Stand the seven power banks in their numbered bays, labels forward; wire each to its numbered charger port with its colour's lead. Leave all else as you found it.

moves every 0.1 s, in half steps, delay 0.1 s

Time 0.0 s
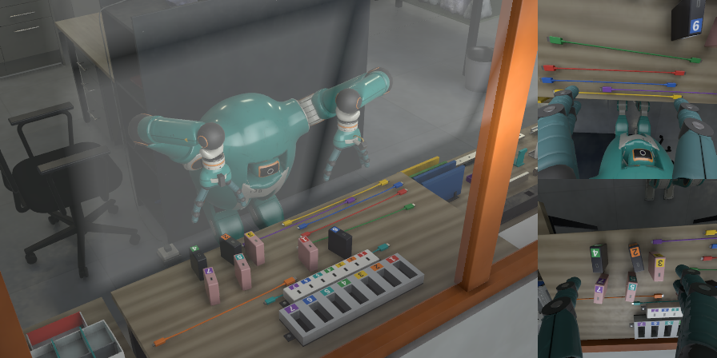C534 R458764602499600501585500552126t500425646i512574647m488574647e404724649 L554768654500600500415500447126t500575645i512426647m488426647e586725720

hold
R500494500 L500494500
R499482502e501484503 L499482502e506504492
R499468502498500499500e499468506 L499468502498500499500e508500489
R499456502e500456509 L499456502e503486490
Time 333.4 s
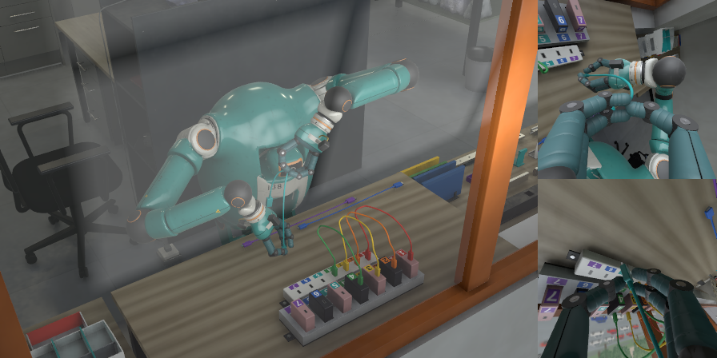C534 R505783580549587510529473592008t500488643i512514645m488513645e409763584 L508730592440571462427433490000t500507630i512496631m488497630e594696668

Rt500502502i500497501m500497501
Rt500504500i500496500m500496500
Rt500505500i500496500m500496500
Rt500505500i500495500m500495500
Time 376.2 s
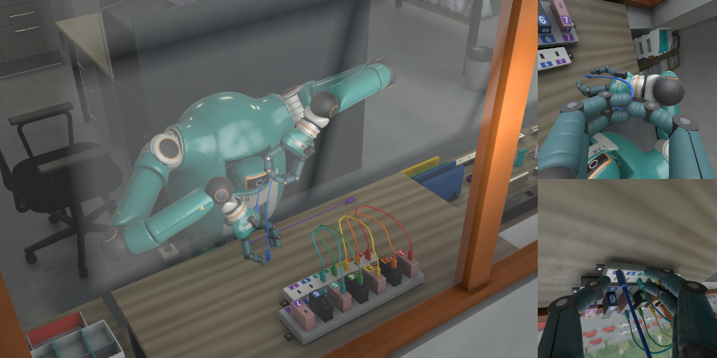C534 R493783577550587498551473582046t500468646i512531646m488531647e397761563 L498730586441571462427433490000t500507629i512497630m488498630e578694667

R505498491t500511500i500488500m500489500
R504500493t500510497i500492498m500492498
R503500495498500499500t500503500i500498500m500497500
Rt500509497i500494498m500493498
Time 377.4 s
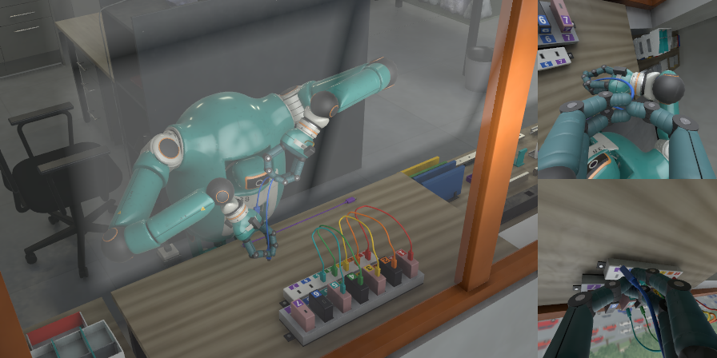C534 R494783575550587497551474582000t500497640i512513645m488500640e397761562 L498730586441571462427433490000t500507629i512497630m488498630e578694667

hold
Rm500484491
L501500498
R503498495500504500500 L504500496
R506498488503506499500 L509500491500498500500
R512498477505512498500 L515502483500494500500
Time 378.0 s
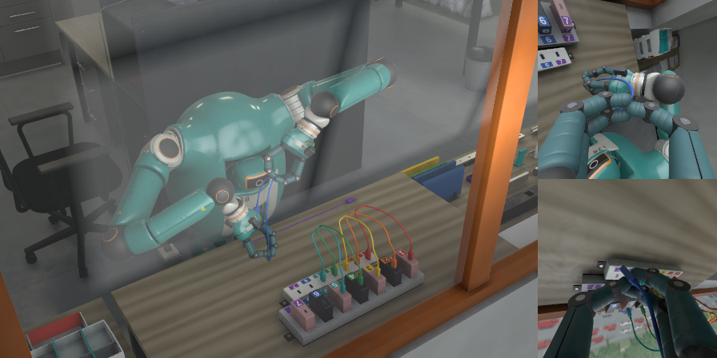C534 R494782575550587496552474581000t500497640i512512645m488500641e397761562 L499730586441571462427433490000t500507629i512497630m488498630e578695667

R515498465506518496500 L524504474502490501500
R522496453506524496500 L533504465500488500500
R527494442507532495500 L542504456500486500500e498502495
R532494433510536494500 L548506450500484500500t500488491e495498493
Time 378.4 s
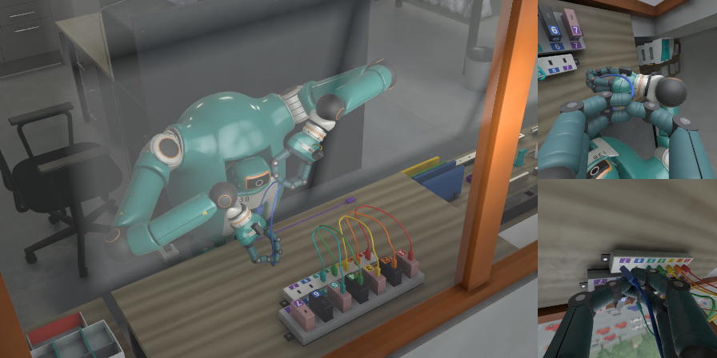C534 R498782566551586492564468570000t500497640i512512645m488500641e401761562 L505731579444571457428433484000t500507629i512497630m488498630e578696666

R533494430513538493500 L549506447500482500500e496504489
R534492428511540492500 L550506445500480500500e496506487
R537492427511540492500 L553508444500480500500
R537494436510536494500 L553508448498484499500
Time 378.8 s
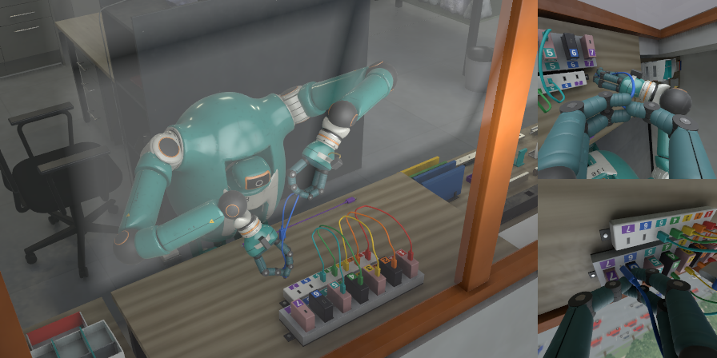C534 R505781552552584485578461549000t500497640i512512645m488500641e406762561 L515733569449571451430433475000t500507629i512497630m488498630e578696664

R537500445510532494500 L555516454498484499500
R539502455507528495500 L556520461498486499500
R538504465504524496500 L554524469500490500500
R539508481504520496500 L556532479500494500500
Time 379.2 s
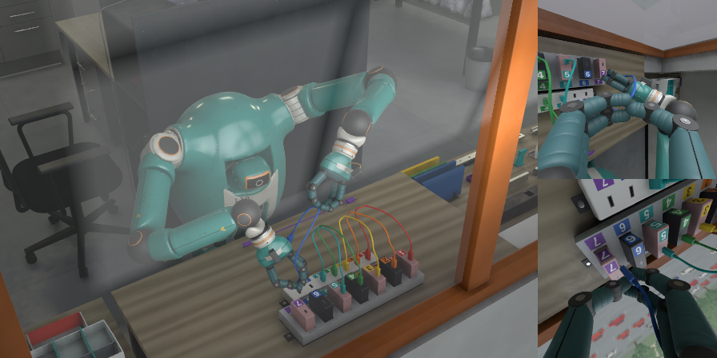C534 R514780538551583478586454523000t500497640i512512645m488500641e418761560 L529736557456571445434433467000t500507629i512497630m488498630e578701660

R539512490504516497500 L557536484
R538512497504512497500 L555538490500498500500
R535512502501508498500 L548536493
R528512503501506498500 L540530496
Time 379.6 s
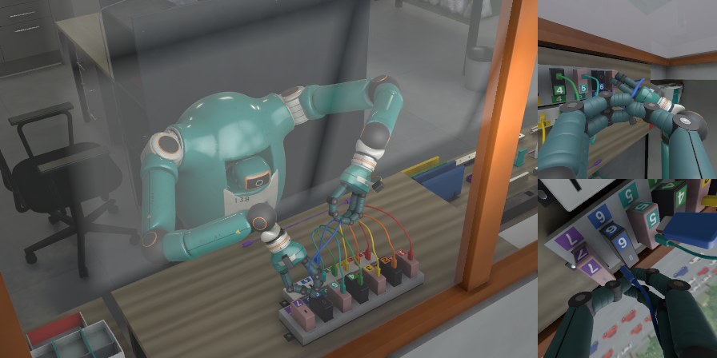C534 R522782536550583475587452513000t500497640i512512645m488500641e424762560 L540743554457571444434433465000t500507629i512497630m488498630e580706660

R521508502501506498500 L530522497
R513504500501504498500 L521514497
R509502500 L512508499
L504504500
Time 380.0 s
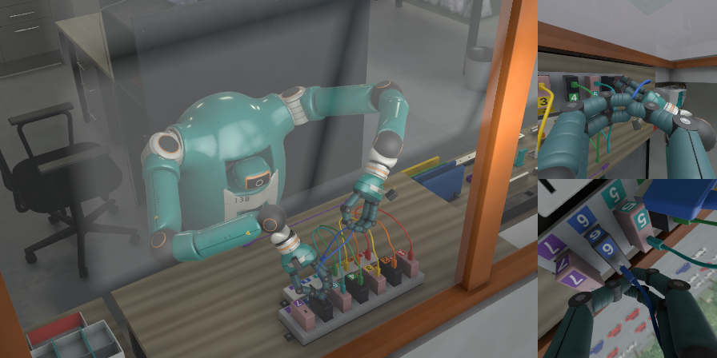C534 R527784536550583474587451509000t500497640i512512645m488500641e429763561 L547748554457571444434433465000t500507629i512497630m488498630e582710660

hold
hold
hold
hold
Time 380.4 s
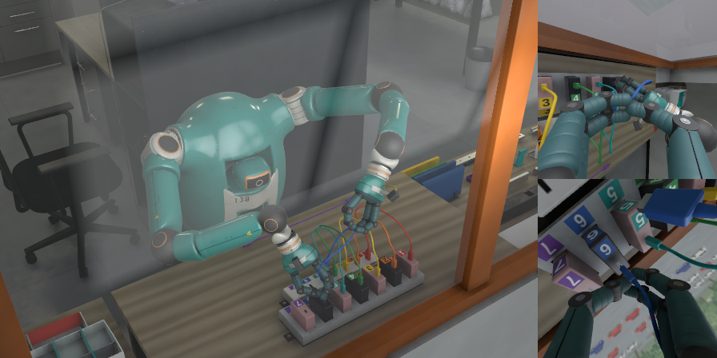C534 R527784536550583474587451509000t500497640i512512645m488500641e429763561 L548749554457571444434433465000t500507629i512497630m488498630e582710660

hold
hold
hold
hold
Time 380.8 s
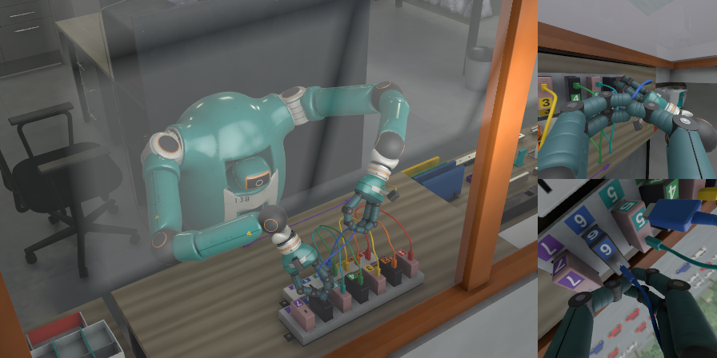C534 R527784536550583474587451509000t500497640i512512645m488500641e429763561 L548749554457571444434433465000t500507629i512497630m488498630e582710660

hold
R500502500502502501500
R500504500501504503500
R499506502501506503500
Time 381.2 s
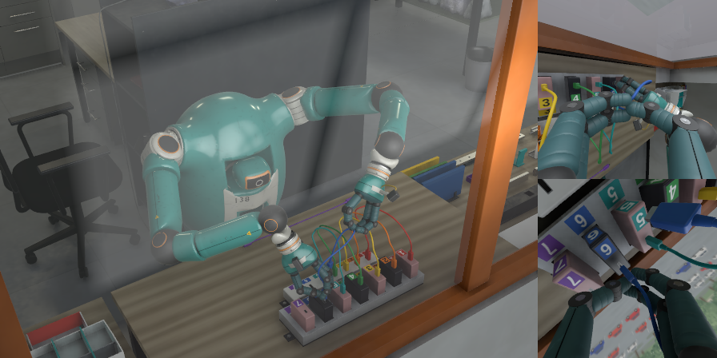C534 R527785536549583474587451508000t500497640i512512645m488500641e429763561 L547749554457571444434433465000t500507629i512497630m488498630e582710660

R499508502
R502508501500502500500
R500508500
R500508500
